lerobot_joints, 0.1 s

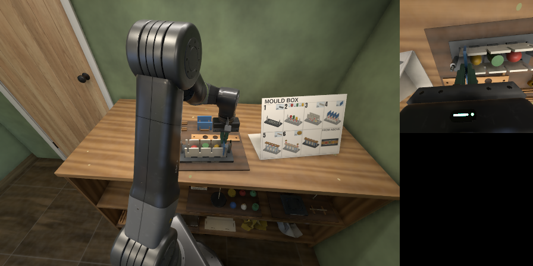R joints 56 35 85 0 60 -22, 280 -445 958, -1 0 -100, 56 83 -1, 5. Torso joints 441. Base. Head -34 42. Camera -100 -49 1489, 61 -42 -67, -57 -82 0
{"j1.pos": 55.9, "j2.pos": 34.6, "j3.pos": 85.2, "j4.pos": -0.5, "j5.pos": 60.2, "j6.pos": -21.6, "grip.pos": 4, "t1.pos": 440.7, "forward.pos": 0.0, "left.pos": 0.0, "turn_left.pos": 0.0, "pan.pos": -34.4, "tilt.pos": 41.9}

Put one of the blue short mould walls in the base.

{"j1.pos": 56.0, "j2.pos": 35.5, "j3.pos": 85.9, "j4.pos": -0.5, "j5.pos": 58.5, "j6.pos": -21.7, "grip.pos": 0, "t1.pos": 440.7, "forward.pos": -0.2, "left.pos": 0.0, "turn_left.pos": 0.0, "pan.pos": -34.5, "tilt.pos": 41.9}
